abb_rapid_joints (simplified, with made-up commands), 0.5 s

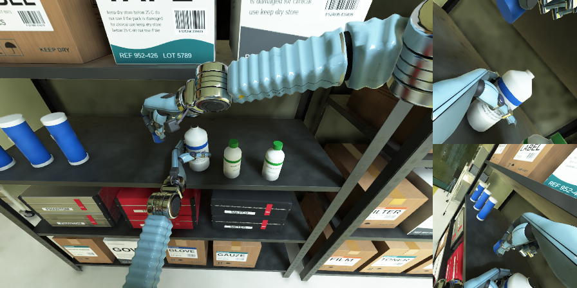R joints 113 35 -96 97 -112 22 -127, 518 216 224, 8 13 -99, 51 85 15, 4, tips 17 68 127, 16 110 128, 7 68 80, -10 64 58, -22 62 51. L joints 10 -1 1 103 13 -19 77, 624 121 94, 58 -81 0, -81 -58 0, 81, tips 15 -38 128, 25 -136 128, 6 -137 127, -12 -138 123, -27 -139 107. Torso joints 436. Camera 124 10 493, 80 8 -60, 10 -99 0
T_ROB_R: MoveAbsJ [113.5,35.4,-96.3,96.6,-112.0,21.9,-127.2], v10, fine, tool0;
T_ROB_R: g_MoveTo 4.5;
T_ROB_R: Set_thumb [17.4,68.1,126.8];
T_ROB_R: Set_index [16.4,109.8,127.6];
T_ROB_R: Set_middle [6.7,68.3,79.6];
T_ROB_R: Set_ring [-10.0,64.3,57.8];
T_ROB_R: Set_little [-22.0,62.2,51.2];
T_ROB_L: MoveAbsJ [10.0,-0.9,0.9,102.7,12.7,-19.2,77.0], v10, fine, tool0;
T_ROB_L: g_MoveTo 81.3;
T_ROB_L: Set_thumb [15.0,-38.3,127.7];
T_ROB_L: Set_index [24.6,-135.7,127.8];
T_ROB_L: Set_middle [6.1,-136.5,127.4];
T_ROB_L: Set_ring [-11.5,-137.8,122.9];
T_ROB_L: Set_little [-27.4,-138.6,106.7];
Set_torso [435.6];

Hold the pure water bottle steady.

T_ROB_R: MoveAbsJ [112.2,41.2,-96.8,101.0,-113.3,21.6,-127.4], v80, fine, tool0;
T_ROB_R: g_MoveTo 0.0;
T_ROB_R: Set_thumb [16.2,74.5,125.6];
T_ROB_R: Set_index [17.7,98.9,125.7];
T_ROB_R: Set_middle [7.7,68.0,75.6];
T_ROB_R: Set_ring [-9.9,64.5,58.0];
T_ROB_R: Set_little [-20.7,61.7,51.8];
T_ROB_L: MoveAbsJ [-3.9,4.7,-0.8,117.5,18.0,-20.3,77.7], v200, fine, tool0;
T_ROB_L: g_MoveTo 66.6;
T_ROB_L: Set_thumb [16.1,-47.5,128.8];
T_ROB_L: Set_index [23.8,-126.2,128.0];
T_ROB_L: Set_middle [6.3,-132.1,127.4];
T_ROB_L: Set_ring [-11.2,-135.2,123.2];
T_ROB_L: Set_little [-27.7,-137.5,106.7];
